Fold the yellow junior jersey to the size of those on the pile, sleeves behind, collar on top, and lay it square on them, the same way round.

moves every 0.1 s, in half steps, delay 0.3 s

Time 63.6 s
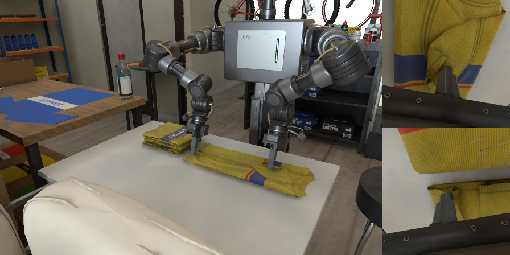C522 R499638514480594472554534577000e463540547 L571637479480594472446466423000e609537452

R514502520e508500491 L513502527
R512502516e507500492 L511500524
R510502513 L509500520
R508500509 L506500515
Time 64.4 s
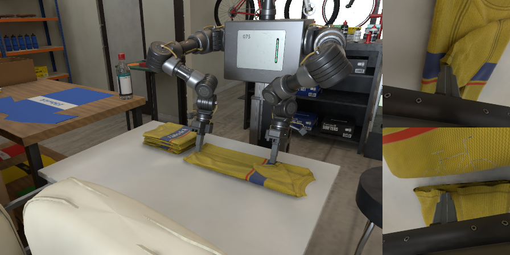C522 R503639521480594472554534577000e466541545 L576637489480594472446466423000e599539456

R503482505502500496500 L503484505503500498500
R505478504504500495500 L503482505505500497500
R504476502 L502480503505500497500
R502478503503500498500 L502478503505500497500
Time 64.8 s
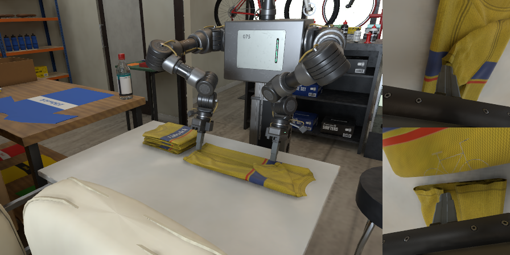C522 R504635522482595474554532578000e465538545 L576634490482595474445468422000e599537456

R502478503505500497500 L502480503
R501478502 L502482503503500498500
R500480500503500498500 L499482503504500495500
R501484502503500498500 L500484500
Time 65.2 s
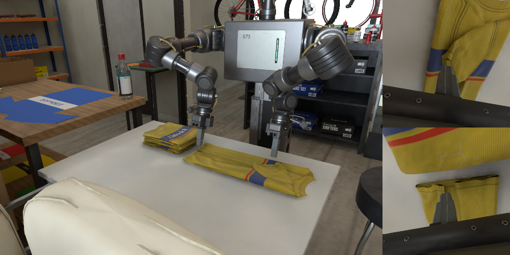C522 R505631522484596477555528579000e464534545 L577631491483596477445471422000e600532456

R500488500 L500490500
R500494500502500499500
hold
hold
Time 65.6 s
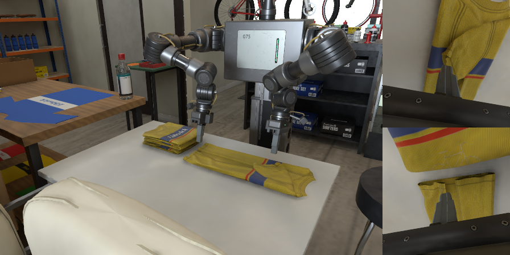C522 R505628522485597479555526579000e463531546 L577628491485597478444474421000e600529455

hold
R502500499 L503500501 B500500499
R505500497 L504500500 B500500495
R506500494500498500500 L509500499500498500500 B500500490
R505500493 L509500499 B500500485
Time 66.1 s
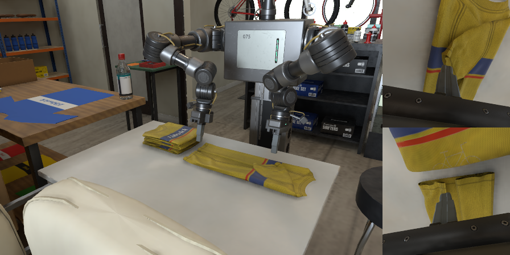C522 R505628522485597479556526579000e463531546 L577628491485597478444474421000e600529455

R507500491500496500500 L511500498500496500500 B500500482
R510500489500496500500 L513500499500496500500 B500500481
R514500484500494500500 L519500497500494500500 B500500483
R514500481500494500500 L521500496500494500500 B500500485
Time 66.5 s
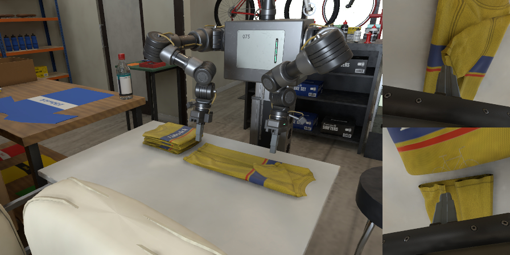C522 R503628524485597479557526578000e463531550 L574628491485597479442474423000e596529455

R514500481500494500500 L521500496500494500500 B500500489
R513500484500496500500 L519500496500494500500 B500500494
R511500485500496500500 L517500496
R511500488500496500500 L515500497500496500500
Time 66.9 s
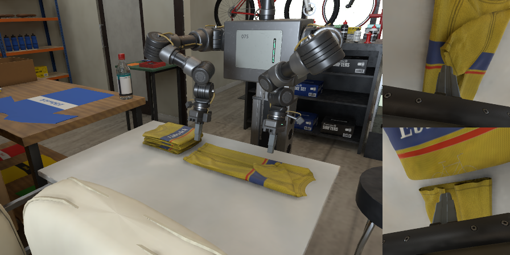C522 R503628525485597480558526578000e463531554 L574628491485597479442474423000e591529454

R508498490 L510500498
R504498495 L506498501
hold
R500500500500498500500 L500500500
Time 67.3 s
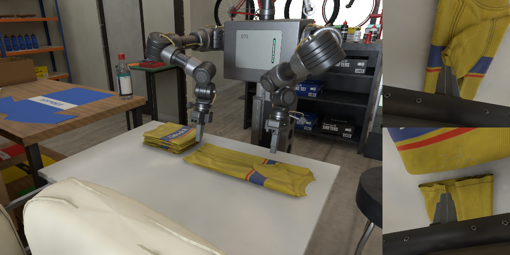C522 R505628523485597479556525579000e464531553 L576628491485597479444474421000e592529453

hold
hold
R501500502
hold
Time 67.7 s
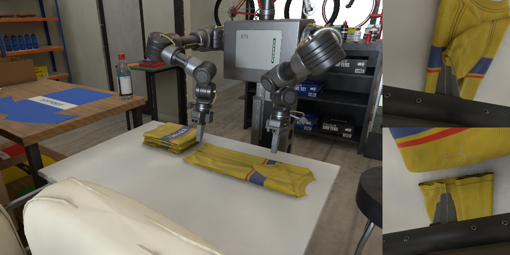C522 R505628522485597479555526579000e465531552 L576628491485597479444474421000e592530453

R500500500500500500510 L500500500500500500510
R504498502502494499507 L491496497502506499507
R510494508506488498506 L474492491504514495509
R514492512508480497500 L460488484504520492500
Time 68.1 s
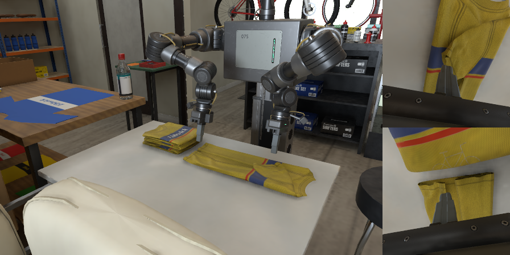C522 R505628522485597479555525579009e465531552 L576628491485597479444474422000e592530453

R515492514509476496504 L451486483506524491508
R515492519512474496500 L446484482508528490500
R518492519514472495505 L441482482510530490505
R520492518514470495500 L437484480509532489500
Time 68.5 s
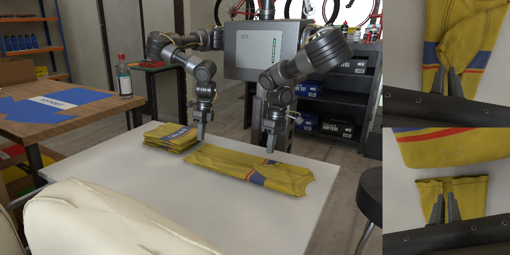C522 R507626525490598483544520588012e464530553 L568626488488598484432480430012e597527451

R520492518514468495505 L436484481508534490505
R519492521514468495500 L433484484508536490500
R518492522514468495505 L429486486508536490505
R518492519512468496500 L428488491508536490500e453482523
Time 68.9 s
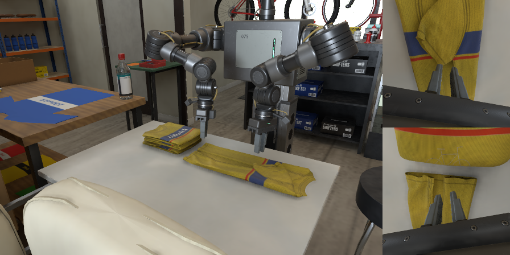C522 R511625528495599490527511596022e464529553 L557623484492599492418489444022e597523451

R516494516510468498503 L431490495506536491503
R515496514508470497500 L435492501505538494500
R511496512506472498504 L437494507502538496504
R510498510503474498500e507494495 L440498515502536499500
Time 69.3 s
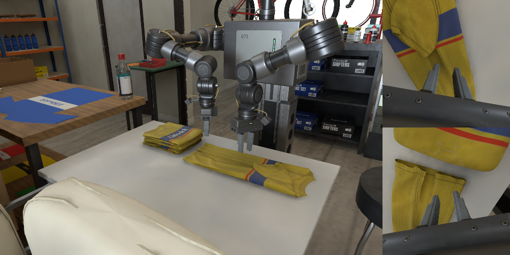C522 R515623532499600499502501600030e465528552 L541620482499600499405499469030e589520455

R509500506502474499503e505490494 L442500521500536500503
R508502504500474500500e504496495 L444504524500534500500
R508504504500476500500 L445504526498534501500
R506506505500478500500 L443508527500532500500
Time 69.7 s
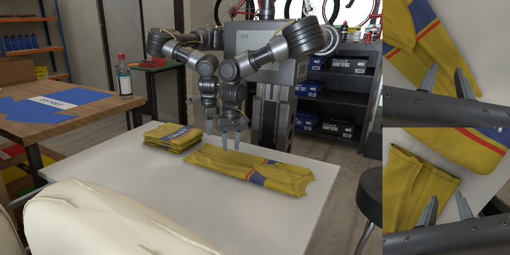C522 R516623534500600501486499599037e466526551 L531620485500600500400500491037e578519462

R506504505500478500505 L443508527500532500505
R506506505500480500500 L447512529500530500500
R505508504500482500500 L449512528498528501500
R504510502500484500500 L452514529498526501500
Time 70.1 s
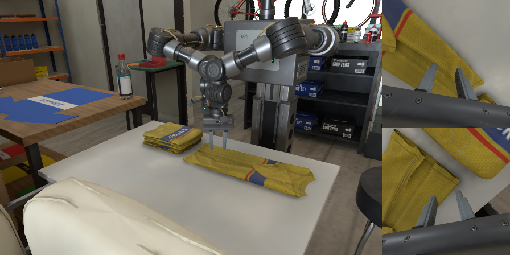C522 R518624535500600501468499595042e467527550 L518621491501600500401501517042e568520470

R503510500500484500500 L452516529501524502500
R503510500500486500500 L455516529501522502500
R503510500500490500503 L458516527500520500503
R503510500500492500500 L462516526500520500500
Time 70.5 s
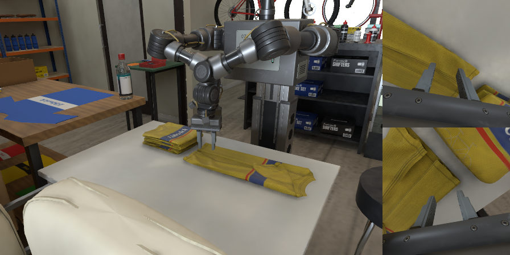C522 R519626535500600501458499591042e467529550 L508624497500600500406500534042e560523479

R501508502500492500500 L466516524500518500500
R501508502500492500500 L470514523498514501500e477524530
R501508502500494500500 L473514521498512501500e479528526
R500508500 L480512514500508500500e488524521
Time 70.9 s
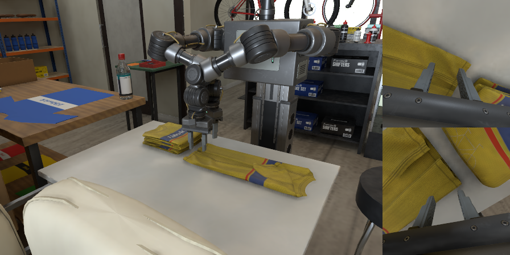C522 R519628535500600501453499588045e468530549 L501627501501600500411500545045e553526487

hold
R500500500 L498500501
hold
hold
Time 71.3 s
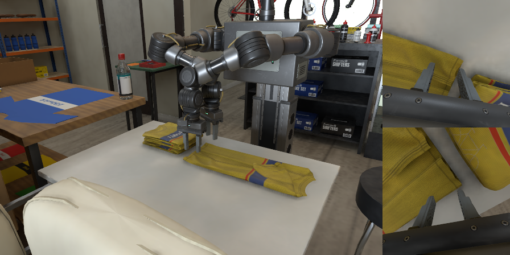C522 R519629535500600501450499587045e468532549 L497630504501600500414501551045e550531492

L500500500
hold
R500506500 L500506500
R500516500 L501516502
R500524500 L501524502e500530500
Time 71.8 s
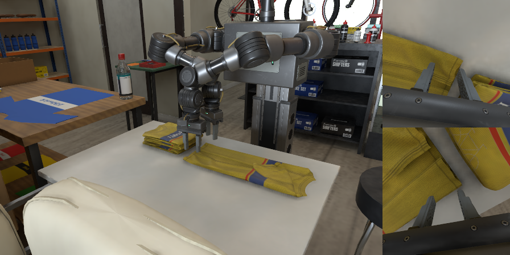C522 R519629535500600501450499587045e468532549 L497629504500600500414500551045e550531492

R499530498 L500530500e503536500
R498532497 L502532499
R499532498 L501532502
R500528500 L501528502
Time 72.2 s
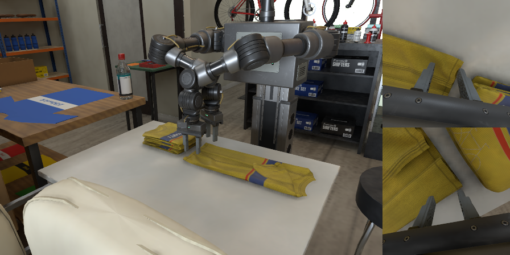C522 R519632535500600501450499587045e468535549 L497633505500600500414500551045e550535492

R501526502 L501526502
R500520500 L500520500
R502516499 L500516500
R502512499 L500512500
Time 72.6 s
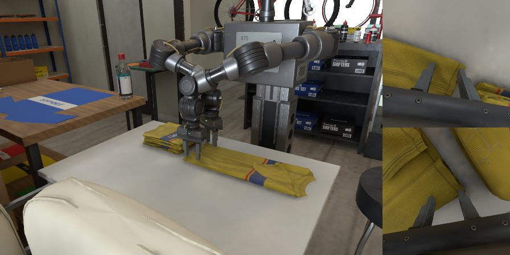C522 R519639535500600501450499587045e468541550 L498639505501600500414500551045e550540493

R500508500 L500508500
L502506499
R500504500500500500492 L502506499500500500492
R500504497
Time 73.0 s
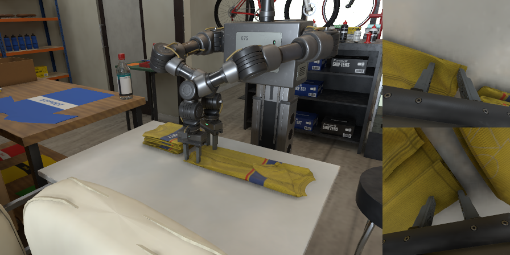C522 R519642535500600501450499587045e468543550 L498642505500600500414500550045e550542494

R502504496500500500490 L505506497500500500490
R503504493 L507506495
R503504493500500500490 L508506494500500500492
R504504492500500500490 L508506494
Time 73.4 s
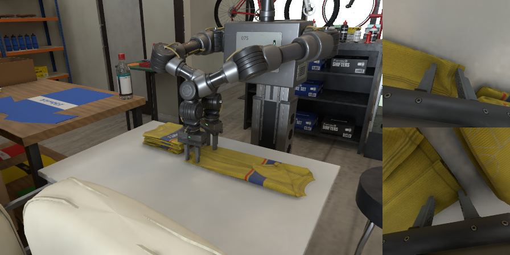C522 R519642535500600500450500587035e469543549 L498642505500600500414500550030e550542493

R503504493502500499490 L508506494500500500492
R504504492 L508506494
R503504493500500500492 L508506494499500498493
R504504492 L508506494
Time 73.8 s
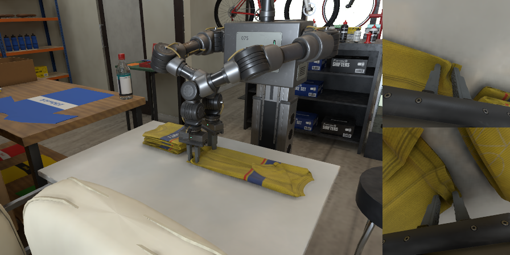C522 R520642534499600500450499587019e470543549 L499642504499600500414500551017e551541491

R503506493 L508506494502500499495
R503506493 L508506494502500499495
R503504493 L507506495
L505506497
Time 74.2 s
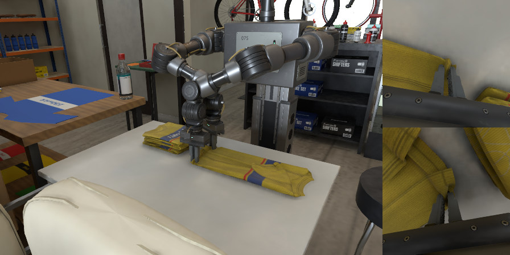C522 R521642532499600500450499587008e471543548 L500642503500600500414500551007e552541490

hold
hold
hold
hold
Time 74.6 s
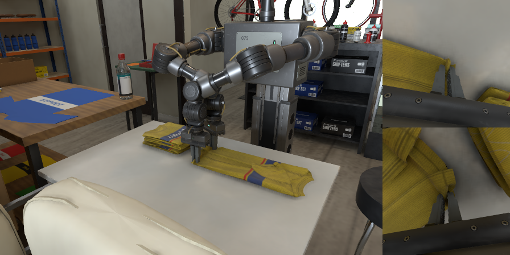C522 R521642532499600500450499587008e471543548 L501642503500600500414500551007e552541489

R499496498 L502496499
R499486498 L502486499
R500476500 L499478498
R500468500 L500470500
R500464503 L500464500
R498462501 L498462501
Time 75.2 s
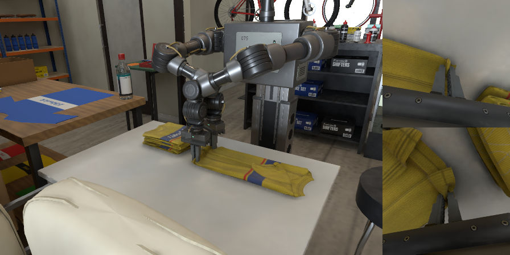C522 R521638532500600501450499587008e471541548 L501639502500600500414500551007e553539489

R498460501 L497460502
R498458501 L498458504
R497454502 L500454503
R497452502e498456504 L498452501
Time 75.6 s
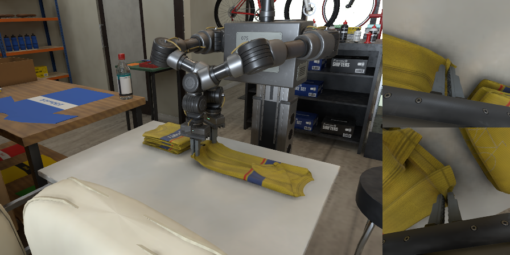C522 R520632532500600500450499587008e470535548 L501632503500600500414500551007e553534487

R497450502e496448505 L497450502
R497450502 L497450502
R497448502 L497448502
R495448503 L495448503
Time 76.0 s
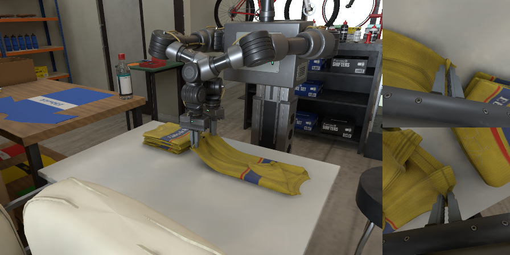C522 R520621532500600500450500587008e469526549 L500621503500600500414500551007e554528487

R495446503 L495446503
R495448503 L496446505
R497448502 L496446505
R495448503 L496448505
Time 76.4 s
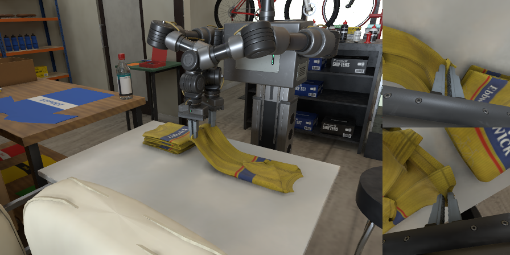C522 R519612533500600500450499587008e468517551 L499612504500600500414500551007e554521487

R495448503 L495450503
R495450503e498454521 L495450503e501458512
R495454503e502444520 L493452505e501454516
R495456503e506438523 L493454505e501454519
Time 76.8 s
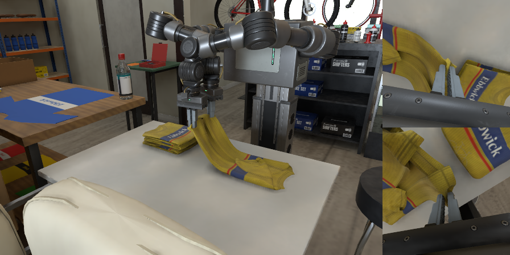C522 R518601533500600500450500587008e467508554 L498601504500600500414500551007e555514488

R496458505e504446524 L495458503e501462516
R496460505e499460523 L495460503
R495464503e497472519 L495464503
R494466502e498474518 L495468503
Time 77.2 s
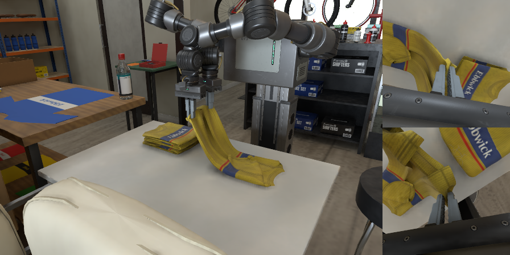C522 R517591534500600500450500587008e468497559 L497591505500600500414500551007e555505492

R496470501e495476518 L497470502
R497474502e499480516 L497474502
L500484503
hold
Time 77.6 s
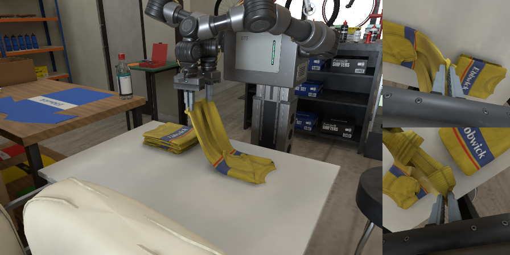C522 R516585535500600500450500587008e467492563 L496585506500600500414500551007e555500494

R500500500
hold
hold
hold
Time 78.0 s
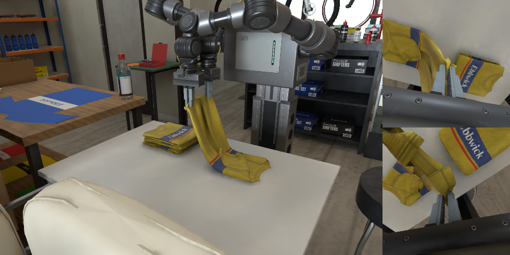C522 R516583535500600500450499587008e467490564 L496583506500600500414500551007e556499494

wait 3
R507506495 L507506495
R513512491 L511512492501500502500
R520516486 L516516489
R521518485 L520516486502500503500
R523518484 L520518483502500503500
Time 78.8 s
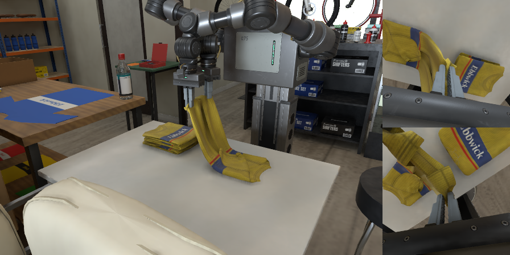C522 R516584534500600500450500587008e468491562 L497584506500600500414500551007e556500493

R523518484 L523520484502500503500
R525520483 L523520484502500503500
R526520482 L525520483502500503500
R527520479 L525520480503500505500
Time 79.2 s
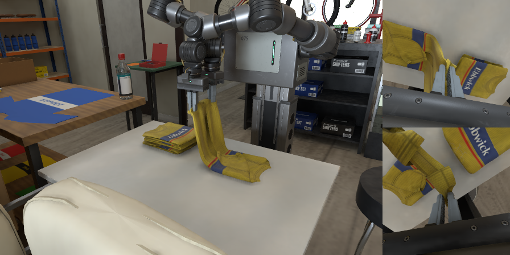C522 R521587531500600501450499587008e472494557 L500588503498600501414498551007e560502486

R530520479 L528518478503500505500
R531518478 L530516477503500505500
R533516477 L533516477503500505500
R532514475 L533516477505500507500
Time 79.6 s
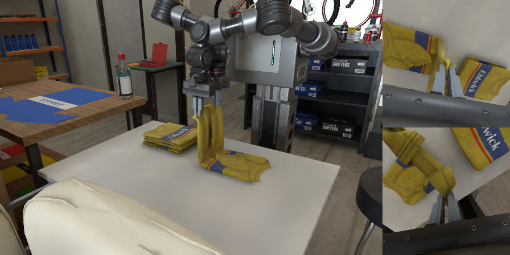C522 R527592527500600501450499587008e477498551 L506592499495600504414494550007e566504478

R533514474 L533514474505500507500
R535514473e533508474 L535514473505500507500
R537514472499500498500e536508475 L537514472505500507500
R538516474 L537516472506500505500
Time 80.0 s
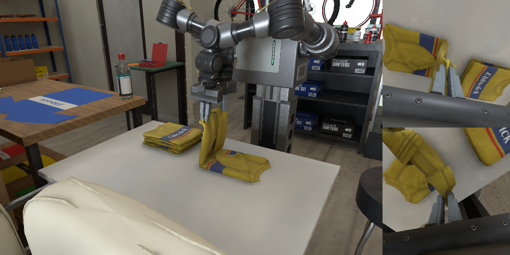C522 R533595522500600501450499587008e483501545 L513595494491599506414489550007e574507469

R538520474 L537520472505500507500
R537526472 L537526472506500508500
R537530472 L538530471506500508500
R538532471 L538532471506500508500
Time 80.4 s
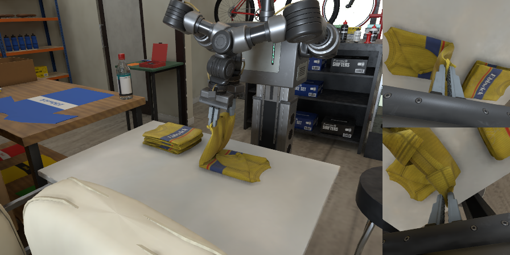C522 R539598517500600500450500587008e490503539 L519598489487599509415484550007e584510461

R537536472 L537534472506500508500
R535538473 L535538473505500507500e549528473
R533540477 L533540474505500507500e546530478
R531540478 L530542477505500507500e542532480
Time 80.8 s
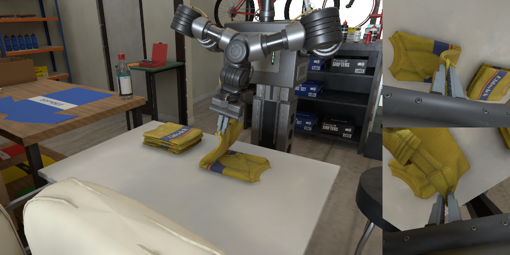C522 R548605511500600501450500587008e498509534 L527605482481597513416477549007e595516453

R528542481 L527542479505500507500
R526542482 L525542480505500507500
R523544484 L523544481505500507500
R520542483 L521542485505500507500
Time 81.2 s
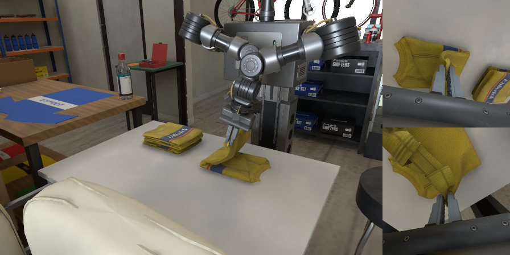C522 R553612507500600501450500587008e506516530 L533613478477596516417472548006e604522449

R519542485 L520542486503500505500
R515540490 L515540487
R513536494e514538495 L512536489501500502500
R510530493e505546497 L508532494
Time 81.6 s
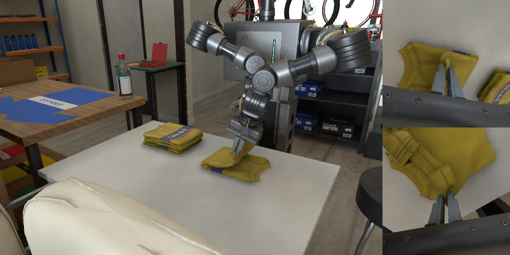C522 R558621503500600501450500587008e511523528 L537621474473594519418467548006e611530447

R510528493e502554499 L507528495
R507526495e503550500 L507526495e500512497
R505526497e501546502 L507524495
R503520498e504534499 L505518497
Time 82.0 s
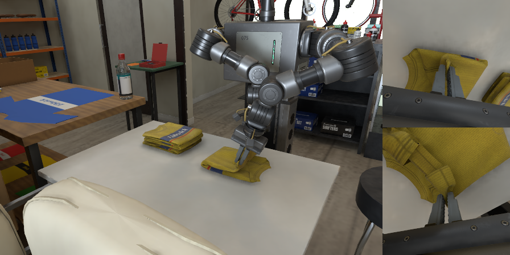C522 R561629501500600500450500587008e513532527 L540629472472594520419466547006e613535446

R503520500e504534499 L504520499
R502518499e503528500 L502518499
R502514499e503522500 L500514497
Re503512500 L500510500
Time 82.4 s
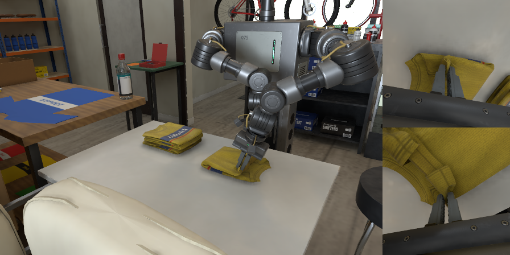C522 R562634501500600500450500587008e514540527 L541634472472594520419466547006e613537446

hold
R500500500
hold
hold
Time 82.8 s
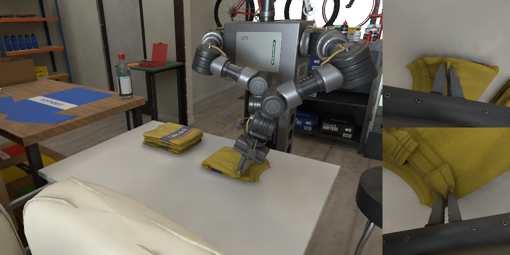C522 R562635500500600500450500587008e514543528 L541636471472594520419466547006e613538447

R500500500500500500496 L502498499500500500505
R500498500500500500508 L503498498500500500509
L505498497
R500498500500500500519 L507498495500500500510
R500498500 L507498495
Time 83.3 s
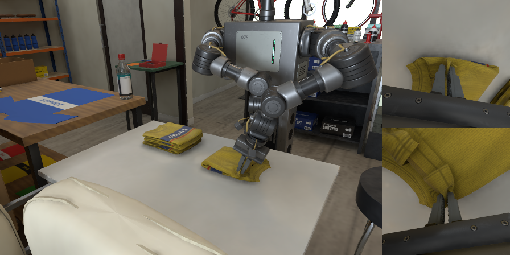C522 R562636500500600500450500587008e514543528 L541636471472594520419466547013e613538446

R500496500500500500511 L505498497500500500511
R501494502 L503496498
R501494502500500500508 L502494499500500500508
R500492500 L500490500
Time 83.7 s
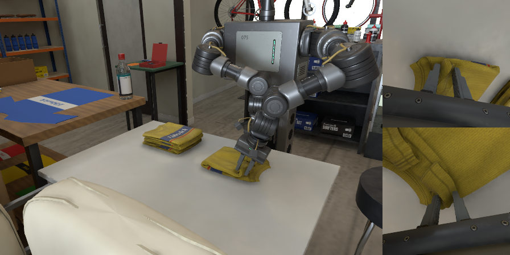C522 R562635500500600500450500587032e514542528 L543635470472594520419466547032e614538446

R500488500 L500488500
R498484501 L500484500498500497500
R498480501500500500504 L500480503497500495504
R498476501 L498476504493500490500
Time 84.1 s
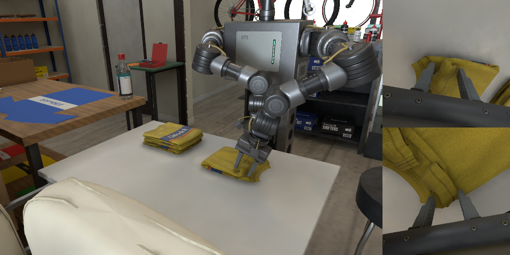C522 R562633500500600500450500587045e513541528 L543634470472594520419466547045e615537446

R498472501e499472496 L498474501490500485500
R498470501e497464500 L498470501487500482500
R497468502e498462497 L498468501485500479500
R498466501 L498468501483500480500
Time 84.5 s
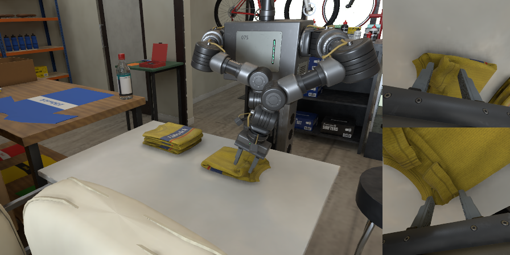C522 R562630500500600500450500587049e513538527 L543630470477596517417472548049e610532447

R498470504e498464501 L498472501485500479500
R497472502e501466502 L500472500486500480500
R498476501 L500476500487500482500
R500486500 L500486500
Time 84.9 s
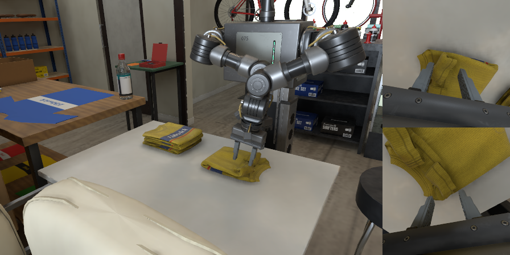C522 R561623501500600500450500587049e512530527 L543623470492600505414490550049e600525450

L500496503
L500498500
hold
R500498500
